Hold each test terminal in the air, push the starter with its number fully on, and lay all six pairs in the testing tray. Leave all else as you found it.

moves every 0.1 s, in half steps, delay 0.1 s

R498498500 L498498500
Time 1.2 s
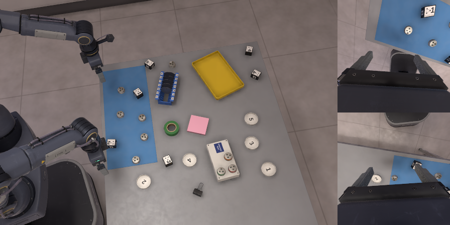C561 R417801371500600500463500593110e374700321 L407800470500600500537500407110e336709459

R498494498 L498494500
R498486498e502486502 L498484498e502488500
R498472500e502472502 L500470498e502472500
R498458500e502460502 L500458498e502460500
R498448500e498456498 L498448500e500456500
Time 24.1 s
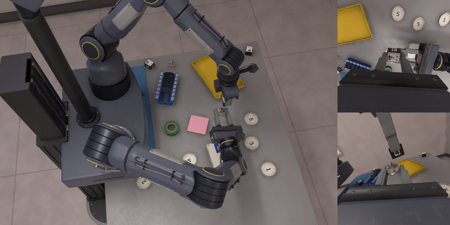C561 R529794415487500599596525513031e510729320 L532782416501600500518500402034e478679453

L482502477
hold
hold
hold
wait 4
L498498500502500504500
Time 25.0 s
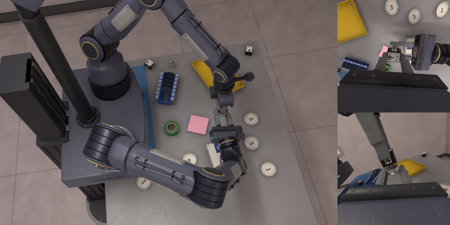C561 R529794415487500599596525513031e510729320 L529783411501600500514500401034e478679450

L498496500505500508500
L500500498
L498506500
L498510500
L498512502
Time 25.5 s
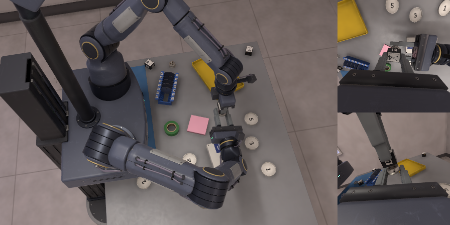C561 R529794415487500599596525513031e510729320 L529783411498600502514503401034e479680449

L498510502
hold
hold
L496514504
L496522502
L496528504
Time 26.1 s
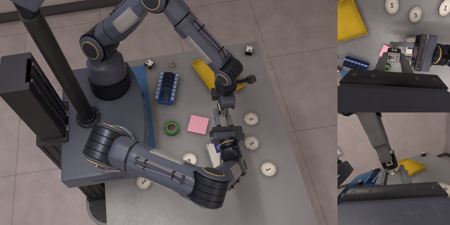C561 R529794415487500599596526513031e510730320 L529785411498600502514502401034e480681449

L496530504
L496530504
hold
L496510504
L496498504
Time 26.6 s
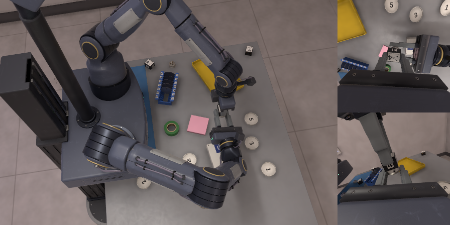C561 R529795414487501599596526512031e510730320 L529787411498600502513502401034e481682448

L496490504
L496486504
L496490502
hold
hold
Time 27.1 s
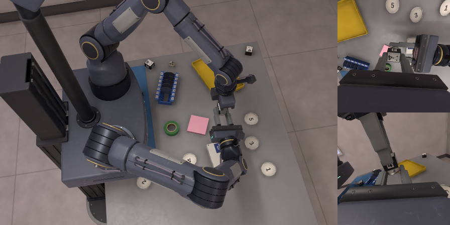C561 R528793415486499599596525513031e510729320 L529785411498600503514503401034e479680449

R500506498498500500517
hold
hold
hold
hold
R498502500
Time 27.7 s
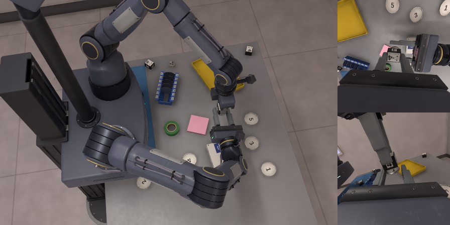C561 R529793415486499599596525514046e510729320 L529784411498600502514503401034e479680449

L497496516
L493492543
L493492571500496500500
L496496590500492500500
L509508600500488500500
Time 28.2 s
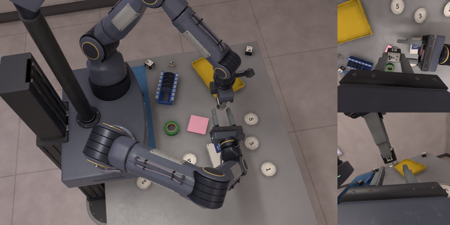C561 R529793415486500599596525513048e510729320 L528783419498600502515503401034e477678454

L525522601500486500500
L535532600500484502500
L537536598500484500500
L537536598502482500500
L537536596502482500500
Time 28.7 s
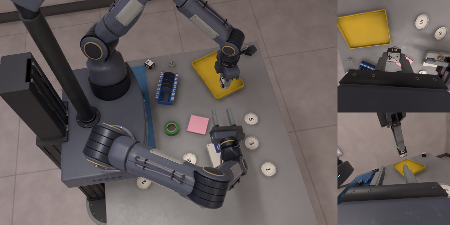C561 R529794415486500599596525513048e510729320 L536789445497600502527503404034e480681465

L536548590500482500500
L531564578500484498500
L522580561500484498500
L512590533500486500500
L503584514502490500500
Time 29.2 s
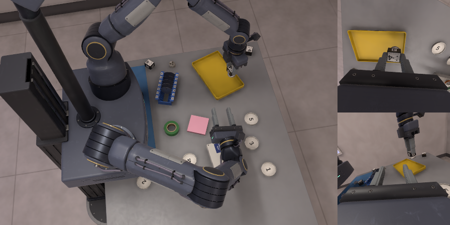C561 R529794415486500599596525513048e510729320 L545805466496600501542503409034e489693473

L498574504
L498550500500500498500
L498532500
L500516500
hold
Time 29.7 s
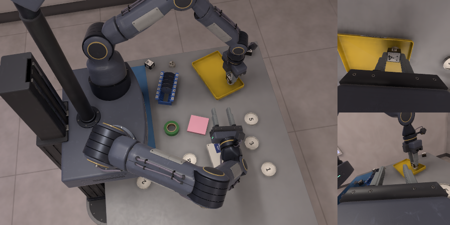C561 R529794415486500599596525513048e510729320 L545822468496600502546503411034e496704473

hold
L498500498500500500510
hold
hold
hold
hold
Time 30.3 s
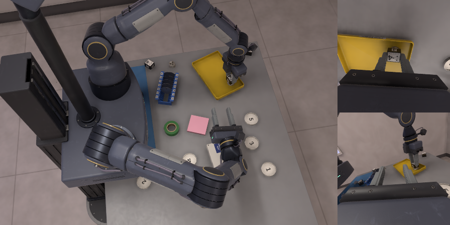C561 R529794415486500599596525513048e510729320 L545823468496600502546503411039e496705473

hold
L498494502
L496478504
L496458504
L498440502
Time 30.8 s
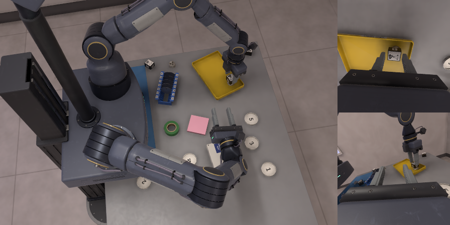C561 R529794415486500599596525513048e510729320 L545820468496600502546503411044e496703473

L498430500
L498434500
L498448500
L498470500
hold
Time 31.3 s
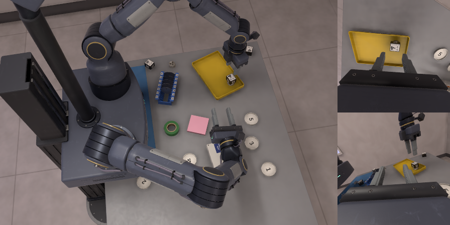C561 R529794415486500599596525513048e510729320 L545805468496600502546503411044e490694474

hold
hold
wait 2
B493499500
B482496500
B469494501
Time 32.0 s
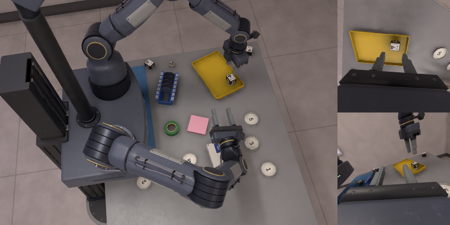C561 R529794415486500599596525513048e509729320 L545805468496600502546503411044e488693473

B457491501
B448490501
B442488500
B438488500
B435487501
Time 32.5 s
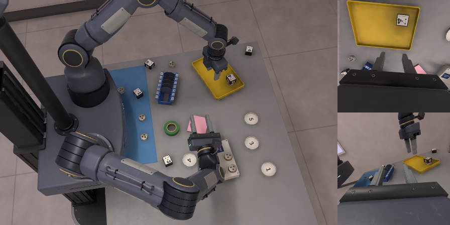C561 R506793407486500599596525513048e487729313 L522804461496600502546503411044e466693466

R496498500 B437487501
B441488501
B449490501
B460492500
B472494500
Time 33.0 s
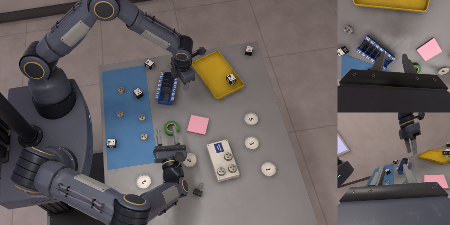C561 R475793397486500599596525514048e457729303 L491804450496600502546503411044e436693456

B484497500
hold
hold
hold
hold
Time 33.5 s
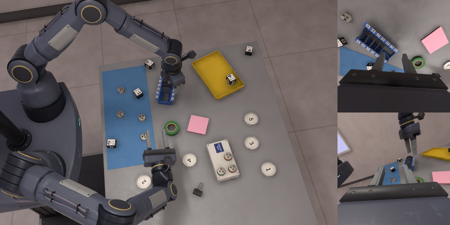C561 R468794395486500599596525514048e450730300 L484805448496600502546503411044e428693453

hold
hold
hold
L473500486500504500500
L446500472500508498500
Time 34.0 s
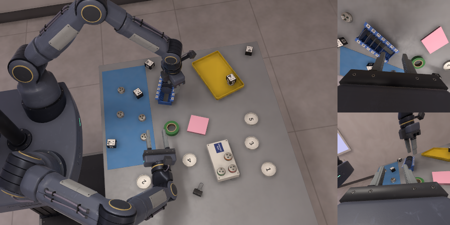C561 R468794394486500599596525514048e450729300 L484804448496600502546503411044e428693453

L425500457498510496500
L417502452498512498500
L410506448498512498500
L412512448500512498500
L419528451500512498500
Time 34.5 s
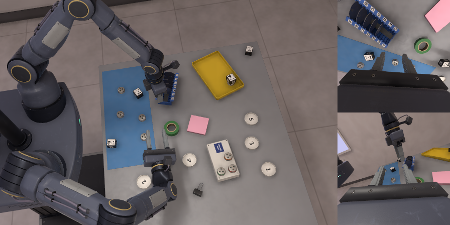C561 R468794394486500599596525514048e450729300 L466805437498600501538501407044e421684449

L429542457498512498500
L448548469498510498500
L467544482498508498500
L483528491
L492510499500502500500
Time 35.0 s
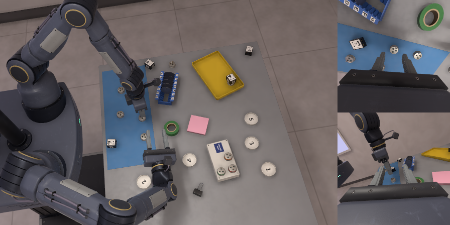C561 R468794394486500599596525514048e450729300 L450816428500600500528500404044e423684441

hold
hold
L498522500
L498544502
L498552502
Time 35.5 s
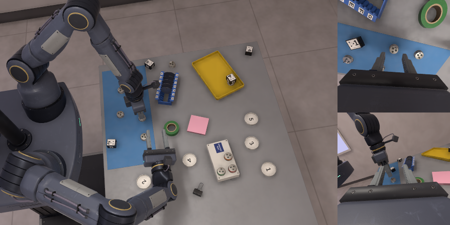C561 R468794394486500599596525514048e450729300 L449817427500600500528500404044e425686439

L500544502
L498532500
L498518500
L498508500
hold
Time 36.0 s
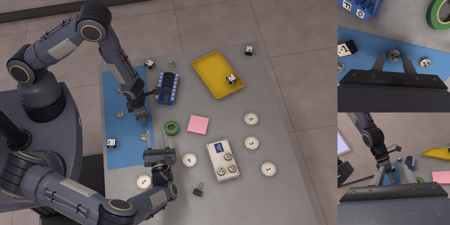C561 R468794394486500599596525514048e450729300 L449829428500600500528500404044e431695437

hold
L498498502500502500474
hold
L498498500500500500500
hold
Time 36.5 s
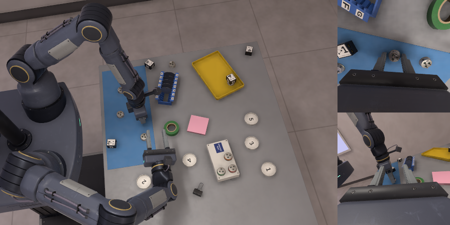C561 R468794394486500599596525514048e450729300 L449829428500600500527500404032e431695437

hold
hold
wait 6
L498468500
L498432500500502500500
L500404498500504500500
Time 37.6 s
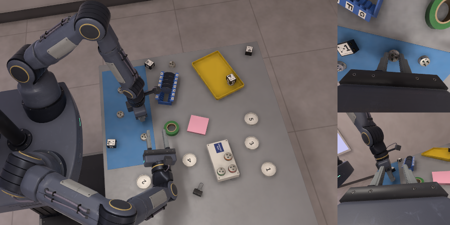C561 R468794394486500599596525514048e450729300 L449825428500600500527500404027e430693437

L502392494500506500500
L513390483500508500500
L524396468500508500500
L539418449500508502500
L553434430500508500500e499498486
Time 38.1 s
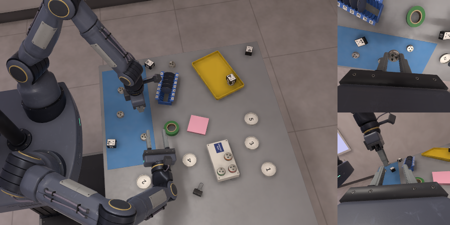C561 R468794394486500599596525514048e450729300 L453798423500600500521500402027e414676443

L561458418500508500500e520514471
L558474412500508500500
L544490405498506500500
L530502404498504498500
L517508423500502498500
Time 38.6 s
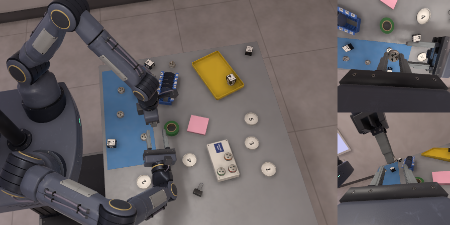C561 R468794394486500599596525514048e450729300 L467790400500600500515500401027e417679434

L508508445
L502504474
hold
hold
L498498502
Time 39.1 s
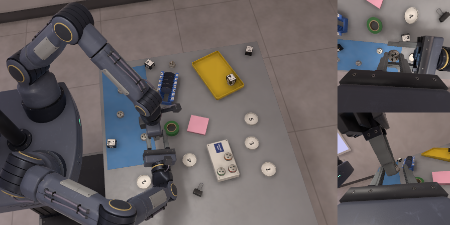C561 R468794394486500599596525514048e450729300 L468792390500600500514500401027e420682426

R498498500500500500470
hold
hold
hold
hold
hold
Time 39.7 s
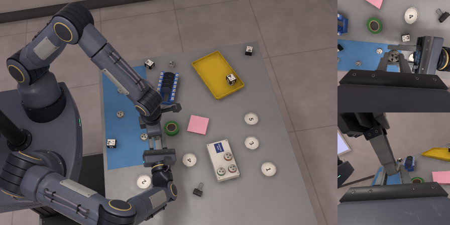C561 R468793394486500599596525514031e450729300 L469792390500600500514500401027e420682426

hold
hold
L498498502500500500512
hold
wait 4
L496484500
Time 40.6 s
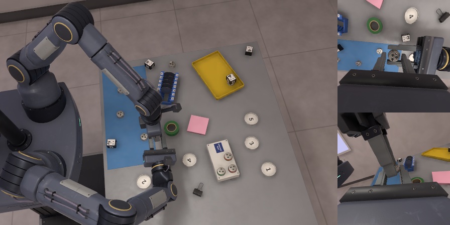C561 R468793394486500599596525514031e450729300 L469792390500600500514500401039e420682426

L496456500
L489444521500496500512
L478456556500490500500
L468480584500486500500
L462500597500484500500
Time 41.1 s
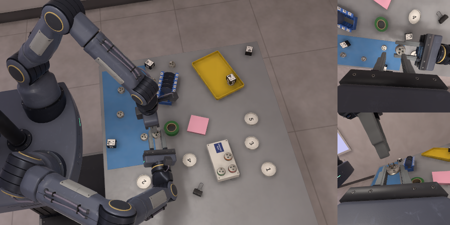C561 R468793394486500599596525514031e450729300 L467783395500600500517500402039e415677430

L460518597500482502500
L462532595500482502500
L464540593500484500500
L464544591500484500500
L464546591500482500500
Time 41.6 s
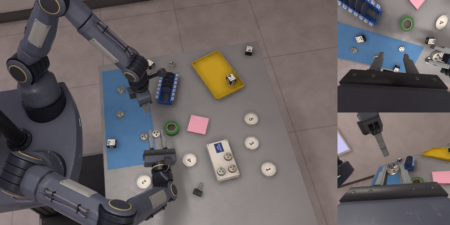C561 R468793394486500599596525514031e450729300 L457789422500600500533500406051e409672443

L464544589500482500500
L466546587500484500500
L466548587500484500500
L467556582500484500500
L469564576502484500500
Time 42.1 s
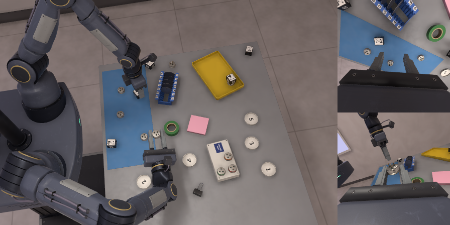C561 R468793394486500599596525514031e450729300 L448802445500600499548500412051e410675453

L476564560502486500500
L483556541500488500500
L490540525500492500500
L495518510
hold
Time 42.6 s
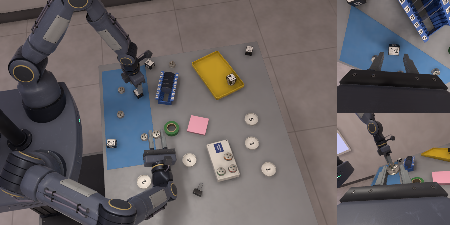C561 R468793394486500599596525514031e450729300 L444816457499600500556500417051e418684459

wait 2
L498498500
L498502500
L498522500
L498542500
L498550500
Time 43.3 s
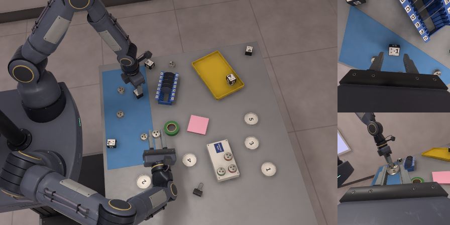C561 R468793394486500599596525514031e450729300 L444818457500600500556500417051e420685459

L500546500
L500532500
L498520500
hold
L498500500
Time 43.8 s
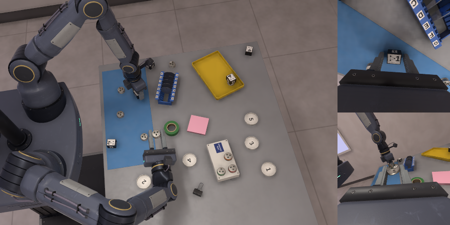C561 R468793394486500599596525514031e450729300 L444829457499600500556500417051e427693458

L498498500500500498467
hold
hold
hold
hold
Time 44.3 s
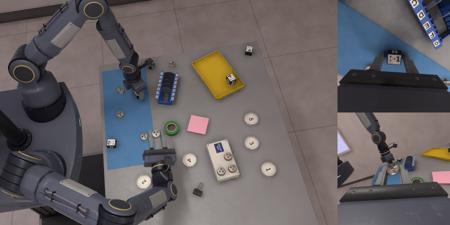C561 R468793394486500599596525514031e450729300 L444829457500600500556500417051e427693459

L498500500
hold
hold
L498470500
L498438500500504500500
L498410498500508500500
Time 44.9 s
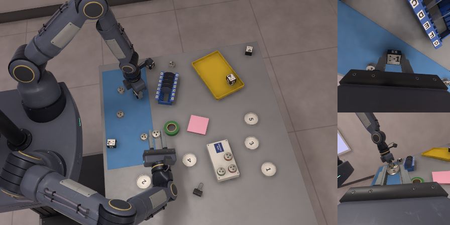C561 R468794394486500599596525514031e450729300 L444827457500600500556500417034e426692458

L500402494500512500500
L505400482500514500500e426438505
L510404467500514500500
L518416447500514500500
L525428430500514502500
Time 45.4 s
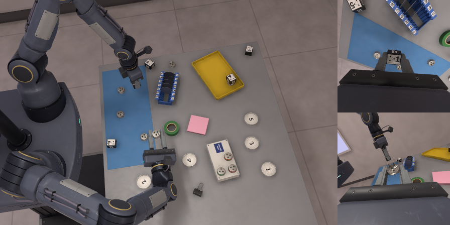C561 R468793394486500599596525514031e450729300 L445802453501600500548500412034e407675459

L530446416500514502500
L532458410500514500500
L534466404500516500500
L536468403500516500500
L534470406498514498500
